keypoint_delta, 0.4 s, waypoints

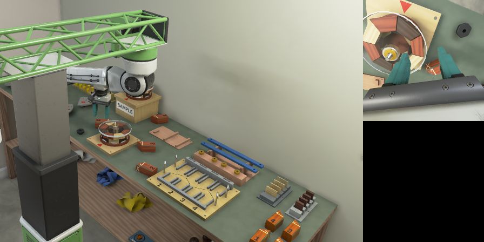R -339 975 1795, 0 100 0, -97 0 24, 56. Base. Camera 1126, 5 48 88, 100 -10 0

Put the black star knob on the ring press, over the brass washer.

R416524521497499541500499459 B500500500
